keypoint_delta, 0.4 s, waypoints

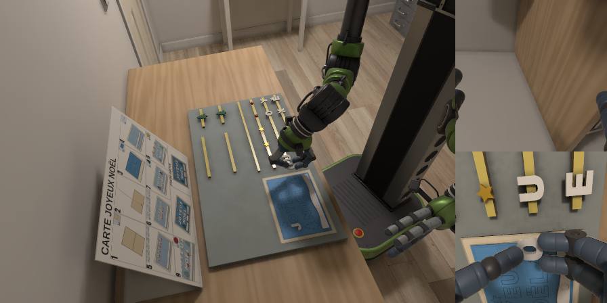R 118 728 553, -2 100 0, 99 2 17, 12, tips 0 -15 130, 12 14 130, -12 14 131. L 285 633 265, -85 34 -40, 31 94 15, 126, tips 0 75 145, 12 -74 147, -12 -74 147. Base. Camera 776, -7 76 65, 100 9 0

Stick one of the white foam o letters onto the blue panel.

R493509396512500500488500496t500502499i500498499m500497498 L500500500t500500500 B500500500
